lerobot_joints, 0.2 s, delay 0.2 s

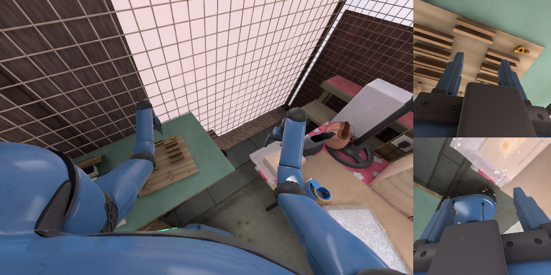R joints 2 33 79 0 -112 -2, 618 -235 201, 0 0 -100, 0 -100 0, 94. L joints 26 35 62 0 -97 23, 581 460 129, -1 0 -100, 75 -66 -1, 56. Torso joints 722. Base. Camera 103 17 879, 57 14 -81, 24 -97 0
{"right_j1.pos": 2.0, "right_j2.pos": 33.0, "right_j3.pos": 78.7, "right_j4.pos": 0.0, "right_j5.pos": -111.7, "right_j6.pos": -2.0, "right_grip.pos": 100, "left_j1.pos": 25.9, "left_j2.pos": 34.8, "left_j3.pos": 62.5, "left_j4.pos": -0.3, "left_j5.pos": -97.5, "left_j6.pos": 22.8, "left_grip.pos": 60, "t1.pos": 722.1, "forward.pos": 0.0, "left.pos": 0.0, "turn_left.pos": 0.0}

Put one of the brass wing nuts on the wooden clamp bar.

{"right_j1.pos": 1.8, "right_j2.pos": 32.8, "right_j3.pos": 79.2, "right_j4.pos": -0.1, "right_j5.pos": -112.0, "right_j6.pos": -1.9, "right_grip.pos": 100, "left_j1.pos": 26.1, "left_j2.pos": 34.7, "left_j3.pos": 62.7, "left_j4.pos": -0.2, "left_j5.pos": -97.6, "left_j6.pos": 22.7, "left_grip.pos": 60, "t1.pos": 722.2, "forward.pos": 46.3, "left.pos": -45.6, "turn_left.pos": 0.0}
